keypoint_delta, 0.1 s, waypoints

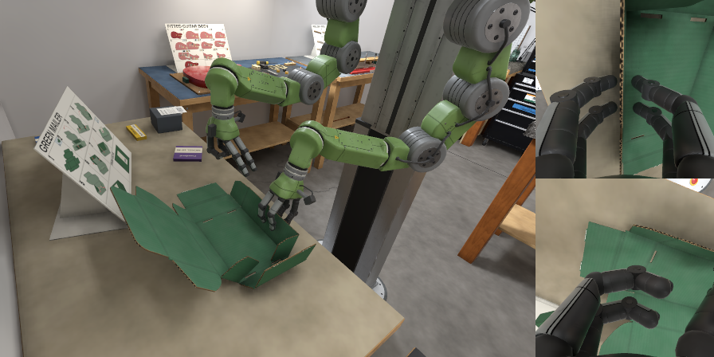R -93 472 775, 0 100 0, 83 0 -56, 62, tips 18 26 95, 18 103 128, -18 103 128, -18 22 98. L 69 563 627, -26 95 -19, -77 -32 -56, 15, tips 18 15 147, 18 -17 147, -18 -17 147, -18 19 146. Base. Camera 611, 5 56 83, 100 -9 0

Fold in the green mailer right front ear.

R500500500504500497497500502t500500500i500500500m500500500r500500500 L500500500510504507491496493t500493500i500506500m500506500r500495500 B500500500
